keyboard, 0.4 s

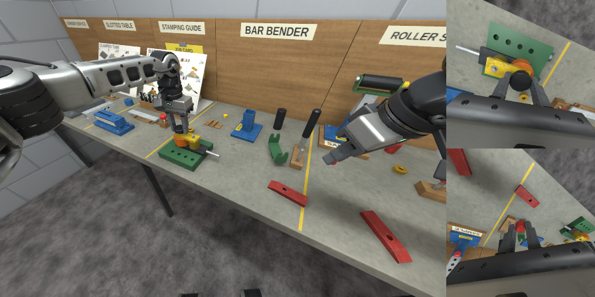R 242 228 226, -11 94 32, -95 0 -31, 21. L -157 308 449, 0 100 -1, -94 0 34, 41. Base. Head -3 42. Camera 412, 0 67 74, 100 0 0

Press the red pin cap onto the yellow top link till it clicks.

R> x21 L> s1 z15
